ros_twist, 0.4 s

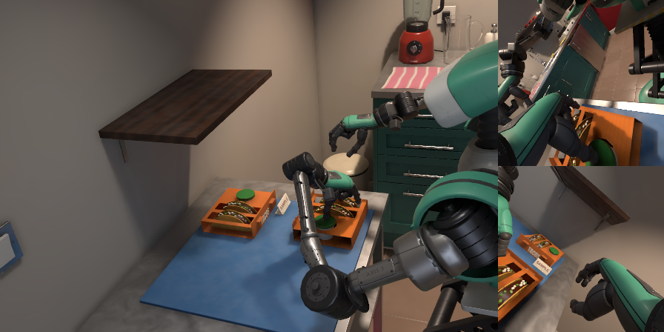R 496 -243 161, 41 13 -90, 86 27 43, 32, tips 15 23 125, 24 71 125, 7 70 125, -10 41 66, -22 39 59. L 420 -59 83, 8 -21 -97, 56 82 -13, 61, tips 15 5 125, 15 -99 126, 6 -44 74, -10 -40 66, -21 -39 60. Base. Camera -59 988 827, 53 -72 -46, -83 -54 -12

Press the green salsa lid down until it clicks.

right_twist: {linear: {x: 0.000, y: 0.000, z: 0.000}, angular: {x: 0.00, y: 0.00, z: 0.00}}
right_gripper: {position: 0.032}
right_thumb: {thumb_x: 0.000, thumb_y: 0.000, thumb_z: 0.000}
right_index: {index_x: 0.000, index_y: 0.000, index_z: 0.000}
right_middle: {middle_x: 0.000, middle_y: 0.000, middle_z: 0.000}
right_ring: {ring_x: 0.000, ring_y: 0.000, ring_z: 0.000}
right_little: {little_x: 0.000, little_y: 0.000, little_z: 0.000}
left_twist: {linear: {x: -0.001, y: 0.001, z: 0.028}, angular: {x: 0.00, y: 0.00, z: 0.00}}
left_gripper: {position: 0.062}
left_thumb: {thumb_x: -0.010, thumb_y: 0.006, thumb_z: -0.003}
left_index: {index_x: 0.000, index_y: 0.000, index_z: 0.000}
left_middle: {middle_x: 0.000, middle_y: 0.000, middle_z: 0.000}
left_ring: {ring_x: 0.000, ring_y: 0.000, ring_z: 0.000}
left_little: {little_x: 0.000, little_y: 0.000, little_z: 0.000}
cmd_vel: {linear: {x: 0.001, y: 0.000}, angular: {z: 0.001}}
